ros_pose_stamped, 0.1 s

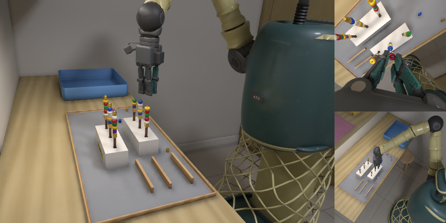R 628 -108 220, 0 0 -100, -85 -52 -1, 16. Camera 1023 678 499, -48 -79 -38, -87 50 6
pose: {position: {x: 0.6278, y: -0.1081, z: 0.2195}, orientation: {x: -0.872, y: 0.489, z: 0.000, w: 0.003}}
gripper: {position: 0.0162}

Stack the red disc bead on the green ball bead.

pose: {position: {x: 0.6284, y: -0.1539, z: 0.2171}, orientation: {x: -0.927, y: 0.376, z: 0.000, w: -0.001}}
gripper: {position: 0.0000}
